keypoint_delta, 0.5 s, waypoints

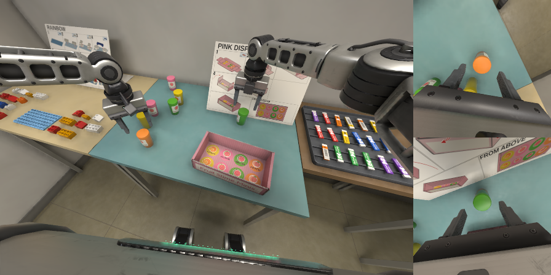R 162 369 462, 0 100 -1, 92 0 -39, 73. L -247 370 340, 0 100 0, -90 0 -43, 71. Base. Head 6 52. Camera 481, 0 79 61, 100 0 0

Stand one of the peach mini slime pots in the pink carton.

R500527500508501498493501504 L500500500 B500500500
